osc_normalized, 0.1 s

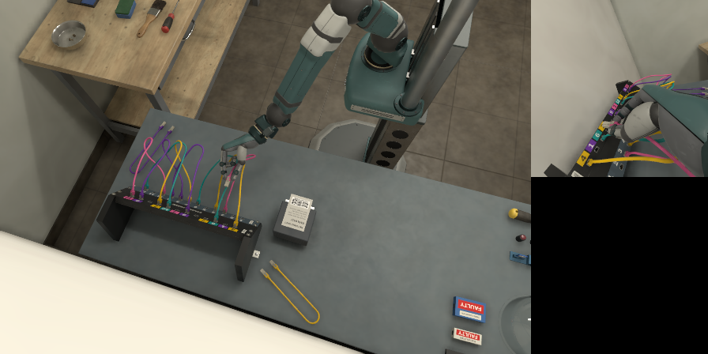R 411 585 1074, -9 92 -39, 100 9 -2, 1, tips 15 36 125, 16 59 126, 6 45 64. Base. Camera 128 936 2090, 16 -34 -93, -95 -30 -5

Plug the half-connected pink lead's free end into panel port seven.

[0.089, 0.040, -0.005, -0.038, 0.007, -0.012, 0.99, 0.000, 0.000, 0.000, 0.000, 0.000, 0.000, 0.000, 0.000, 0.000, 0.000, 0.000, 0.000]
